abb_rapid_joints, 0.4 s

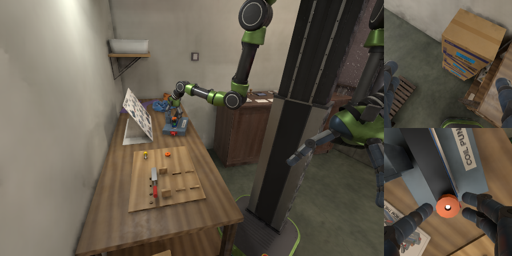R joints 77 0 98 9 -59 167, 199 -660 124, 0 0 -100, -41 91 0, 39, tips 0 -29 145, 12 27 146, -12 26 146. L joints 18 -2 138 51 -104 85, 502 240 382, 64 0 -77, 0 -100 0, 126, tips 0 75 145, 12 -74 147, -12 -74 147. Torso joints 769. Base. Camera 890 238 618, -62 -64 -45, -73 69 2
T_ROB_R: MoveAbsJ [76.8,0.3,98.0,8.6,-58.8,167.0], vmax, fine, tool0;
T_ROB_R: g_MoveTo 38.5;
T_ROB_R: Set_thumb [0.0,-29.1,144.7];
T_ROB_R: Set_index [11.5,26.9,146.4];
T_ROB_R: Set_middle [-11.5,26.2,146.1];
T_ROB_L: MoveAbsJ [17.9,-1.7,137.6,51.5,-103.7,85.3], vmax, fine, tool0;
T_ROB_L: g_MoveTo 126.1;
T_ROB_L: Set_thumb [0.0,75.2,145.4];
T_ROB_L: Set_index [11.5,-74.1,146.5];
T_ROB_L: Set_middle [-11.5,-74.1,146.5];
Set_torso [768.8];
Set_base [0.0,0.0,0.0];

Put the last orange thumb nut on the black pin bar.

T_ROB_R: MoveAbsJ [76.8,0.2,99.1,8.4,-60.0,167.3], vmax, fine, tool0;
T_ROB_R: g_MoveTo 42.9;
T_ROB_R: Set_thumb [0.0,-30.5,145.6];
T_ROB_R: Set_index [11.5,30.0,146.4];
T_ROB_R: Set_middle [-11.5,28.5,146.0];
Set_base [0.1,-0.2,0.0];
